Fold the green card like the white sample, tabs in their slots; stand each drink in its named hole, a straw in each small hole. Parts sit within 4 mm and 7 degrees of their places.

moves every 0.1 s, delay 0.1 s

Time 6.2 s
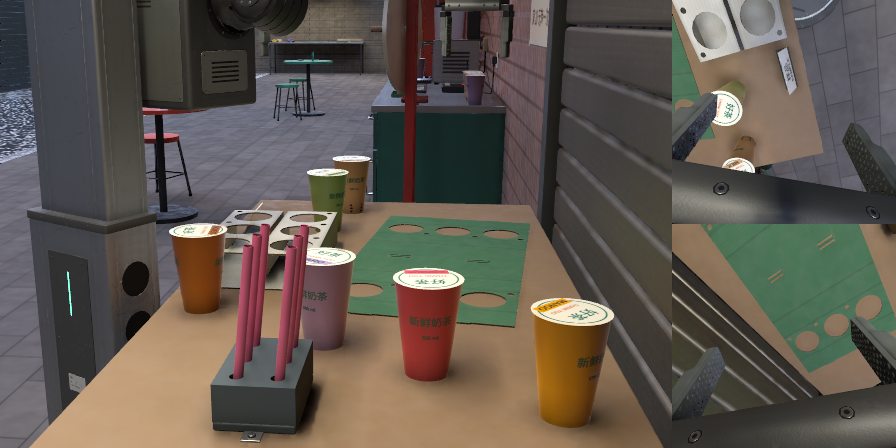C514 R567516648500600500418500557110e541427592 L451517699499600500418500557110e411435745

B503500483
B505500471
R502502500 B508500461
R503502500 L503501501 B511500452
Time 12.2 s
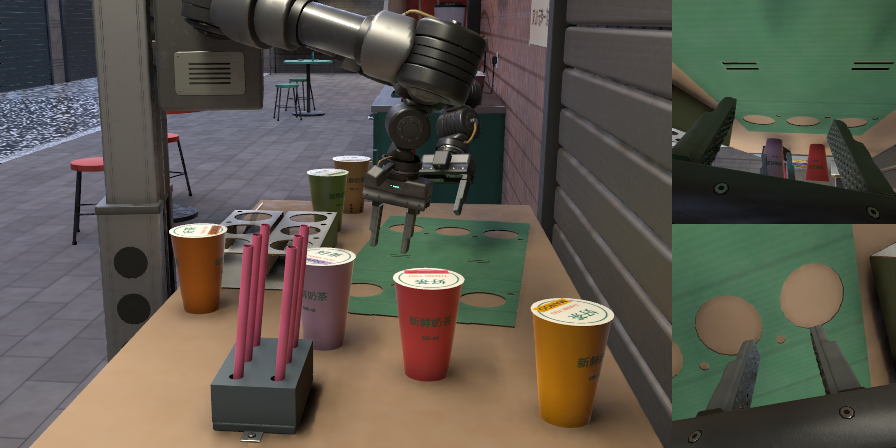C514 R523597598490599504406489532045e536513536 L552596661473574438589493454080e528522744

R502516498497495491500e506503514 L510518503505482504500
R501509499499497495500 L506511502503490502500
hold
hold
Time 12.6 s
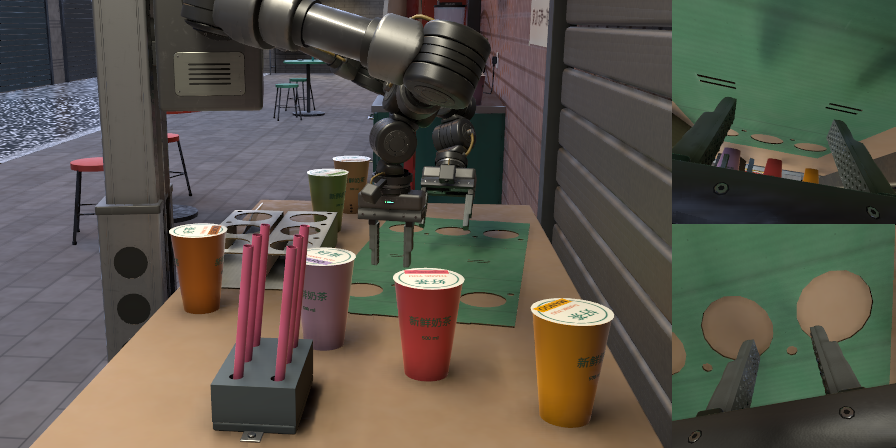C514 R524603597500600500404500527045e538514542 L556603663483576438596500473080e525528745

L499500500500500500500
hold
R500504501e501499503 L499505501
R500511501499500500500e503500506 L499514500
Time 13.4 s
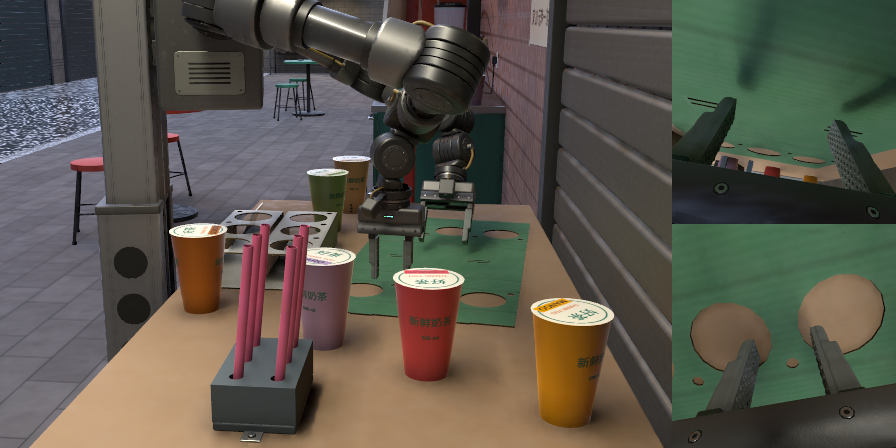C514 R524611597500600500404500527045e539516544 L556612663483576438596500473080e524531743

R499513500 L500510499
R499509500 L499507499
R500506500 L499508499
hold
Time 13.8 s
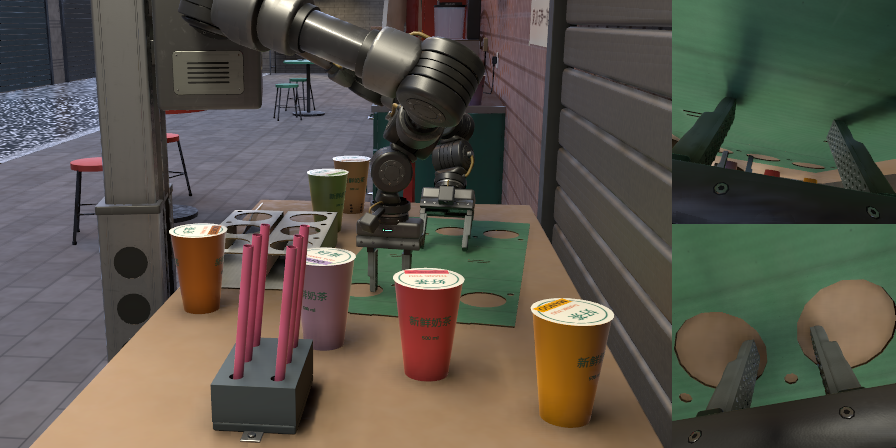C514 R524616597500600500404500526045e537521544 L556614663483576437596500473080e524533741

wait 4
R502501500
hold
hold
R502501500500500500476
hold
hold
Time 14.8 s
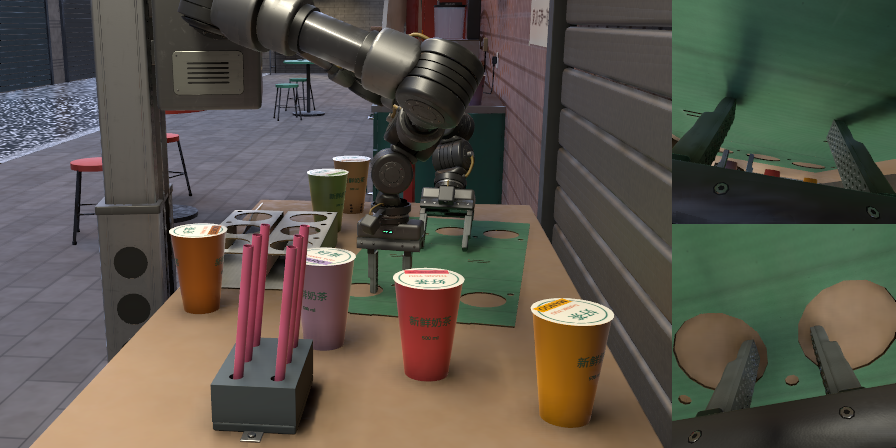C514 R524616597500600500404500526045e537521544 L556614663483576437596500473080e524533741

hold
R501500500499500500500
R501496500496500501500
R500491501492500503500e516486529
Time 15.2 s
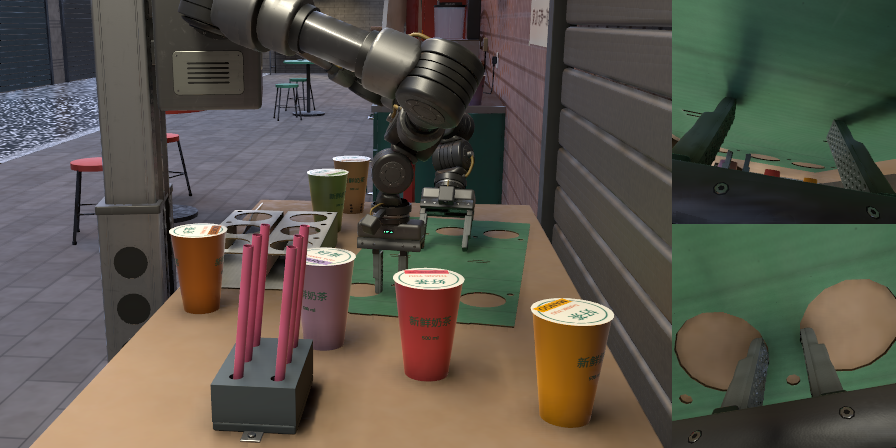C514 R524616597500600499404500527030e537521544 L556614663483576437596500473080e524533741

R501486502488500504490e522477543
R502482503486499504500e522472551
R503478506485499504500e520468555
R504475508485499504500e516465557
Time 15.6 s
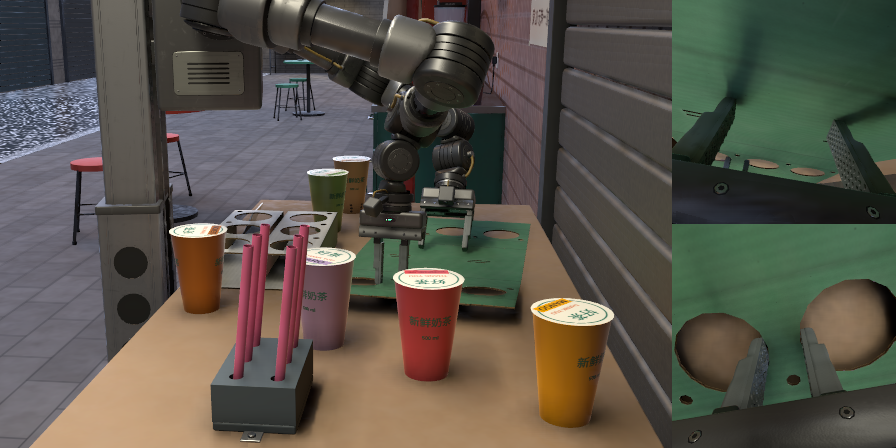C514 R524612598495599484404500527030e545513559 L556614662482576437596500473080e524533741

R505472512487499503500e511463555
R506471516490499502500e506462551 L499509499
R507473521493500502500e502462545
R508475524494500502500e499465543 Le497507498
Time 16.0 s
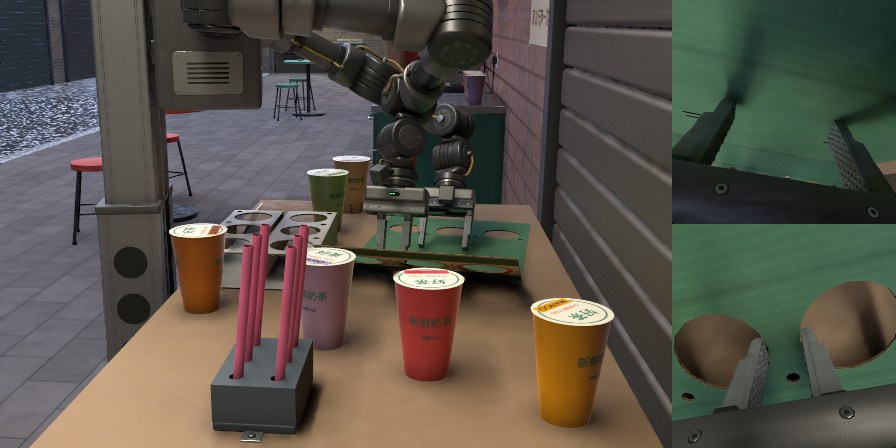C514 R525600602490592463404500527030e549496586 L556614662483576437596500473080e524532740

R508477526495500502500e497471539
R508480526495499501500e496486531
R508483525496499501500
R506489518497500501500
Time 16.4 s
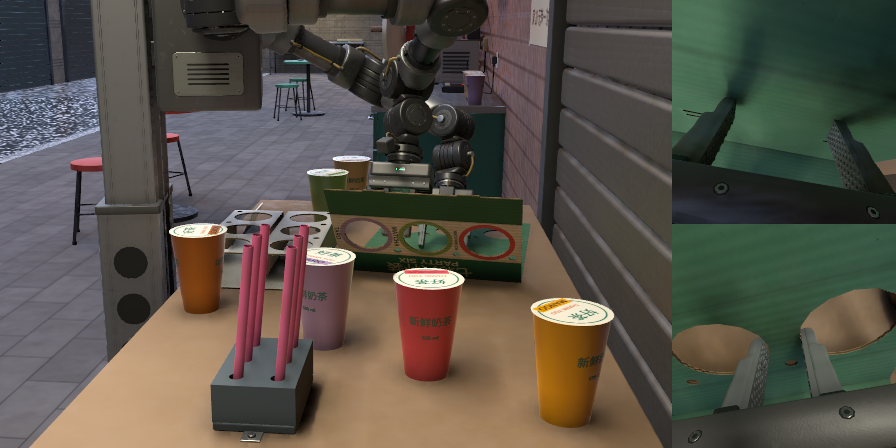C514 R528591611488588455404500526029e548489600 L556614662483576437596500473080e524534741

R502499503502500500500
R498509488507500498500
R496516478512500497500
R495520475514500497500
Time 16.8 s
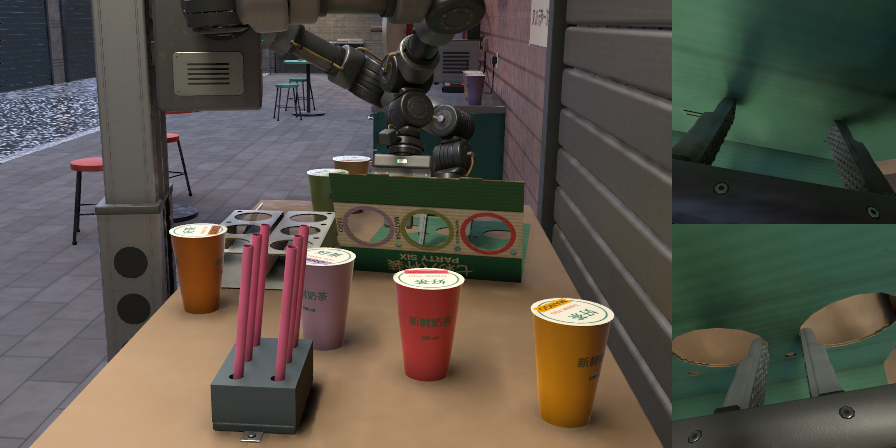C514 R528591612489590457403501526028e548489597 L556614662482576437596500473080e524534741

R496520478513500498500
R496517483511500498500
R498510490506500499500
R499504495
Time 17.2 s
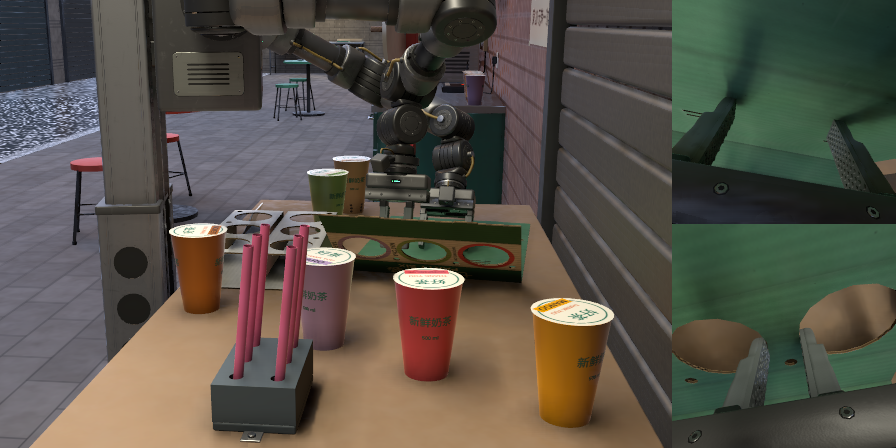C514 R526598604494597475403500526028e550494578 L556614662483576437596500474080e524534741

hold
hold
R501500500500500500500
L499508501502500499500
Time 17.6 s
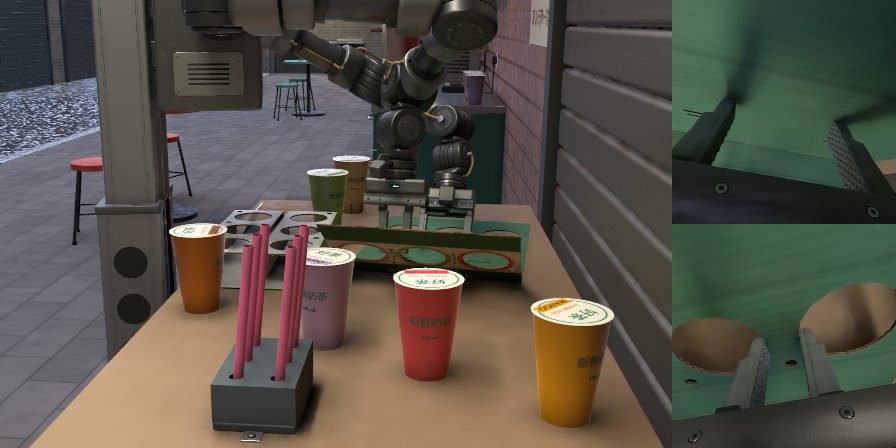C514 R526599603494597477403500526028e550495575 L556614662483576437596500474080e524534741

hold
hold
R501500500500500500500
hold
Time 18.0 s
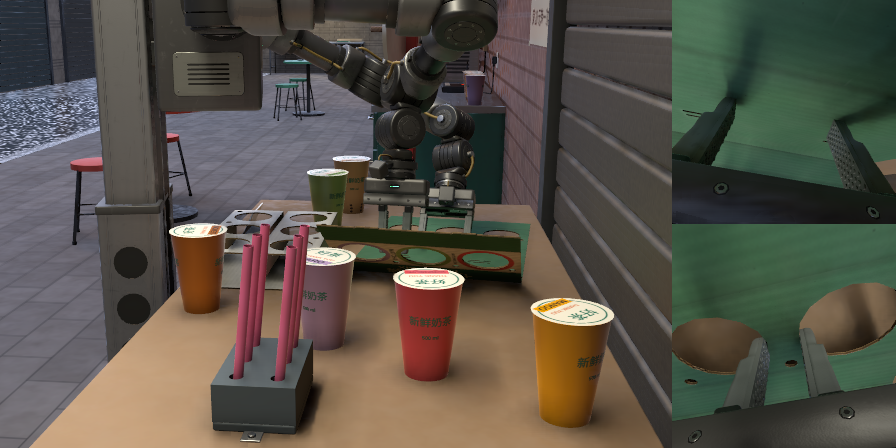C514 R526599603494597478403500526028e550495575 L556614662483576437596500474080e524534741

hold
hold
R501500500500500500510
R501500500500500500507
hold
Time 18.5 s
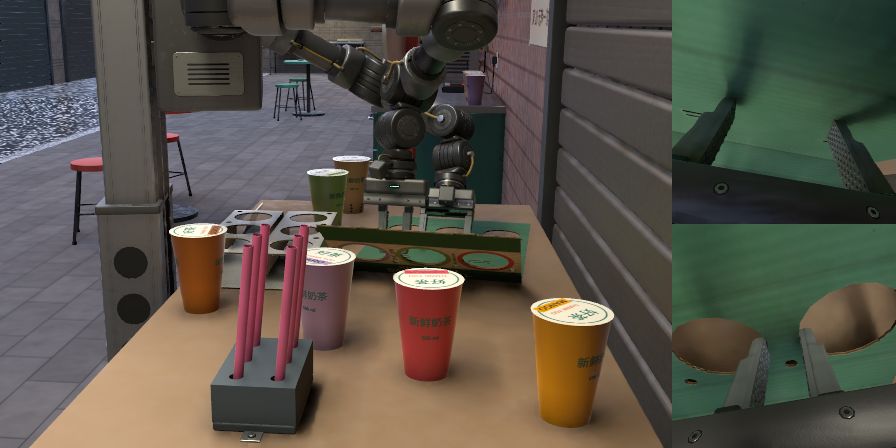C514 R526599603495598479403500526030e550495574 L556614662483576437596500474080e524534741

hold
hold
R500495495498500501500
R498486487498501502500
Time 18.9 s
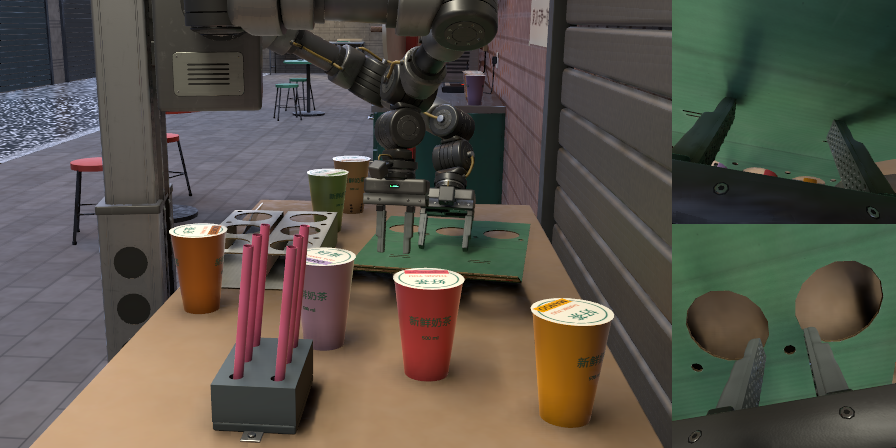C514 R526599603495598478403500526035e550494574 L556614662483576437596500474080e524534741

R502480475503501500500
R511480463511501498500
R520483454517500496500
R525485450521500495500
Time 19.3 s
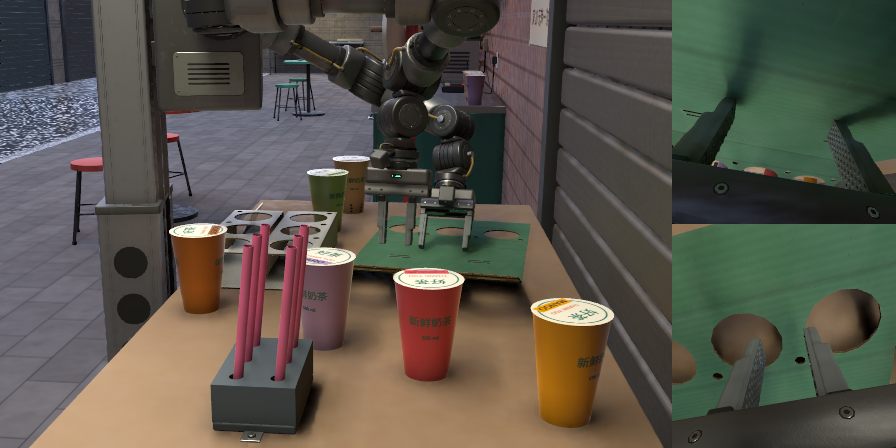C514 R528592592495599486404499527035e544487548 L556614662483576437596500474080e524534741

R526486452522500494500
R526486453522500494500e420506394
R522488459518500495500
R517491468513500496500
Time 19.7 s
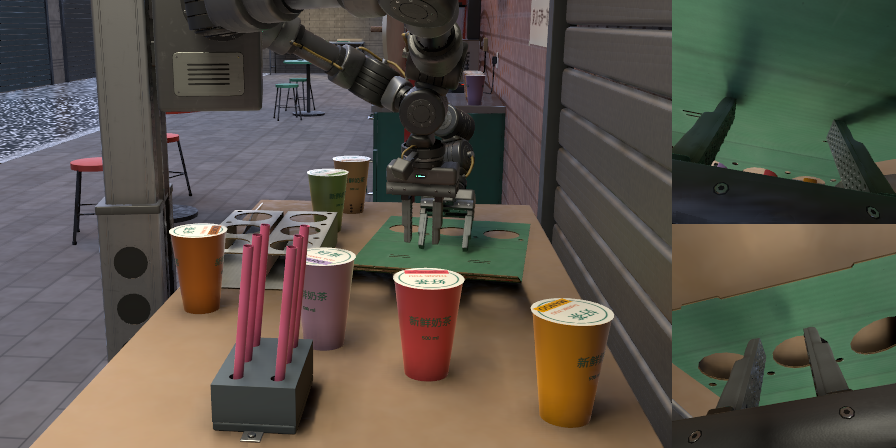C514 R537586575503599512404499527035e523486515 L556614662483576437596500474080e524534741

R512494481508500497500
R506498493504500499500
hold
hold
